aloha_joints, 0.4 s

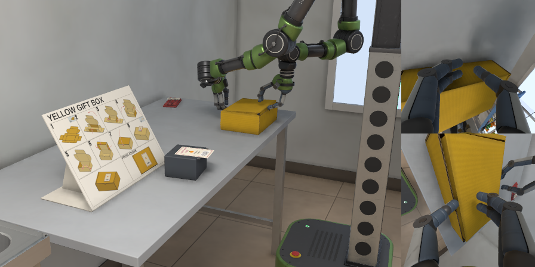R joints -54 -12 105 1 -93 57, 343 18 113, 62 -3 -78, 78 -5 62, 32, tips 0 -26 145, 12 23 147, -12 23 146. L joints -8 22 51 65 -81 81, 535 1 79, -12 -40 -91, -1 -92 40, 19, tips 0 19 145, 12 -18 146, -12 -17 146. Torso joints 768. Base. Camera -177 1975 632, 37 -88 -31, -92 -39 0
[-0.135, 0.376, 0.884, 1.142, -1.419, 1.415, 0.15, 0.000, 0.019, 0.145, 0.012, -0.018, 0.146, -0.012, -0.017, 0.146, -0.937, -0.212, 1.824, 0.024, -1.623, 0.998, 0.26, 0.000, -0.026, 0.145, 0.012, 0.023, 0.147, -0.012, 0.023, 0.146, 0.768, 0.000, 0.000, 0.000]

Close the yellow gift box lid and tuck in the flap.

[-0.136, 0.373, 0.890, 1.142, -1.419, 1.417, 0.16, 0.000, 0.019, 0.145, 0.012, -0.018, 0.147, -0.012, -0.018, 0.146, -0.953, -0.223, 1.864, 0.018, -1.649, 1.014, 0.35, 0.000, -0.038, 0.147, 0.012, 0.023, 0.147, -0.012, 0.022, 0.146, 0.768, 0.000, 0.000, 0.000]
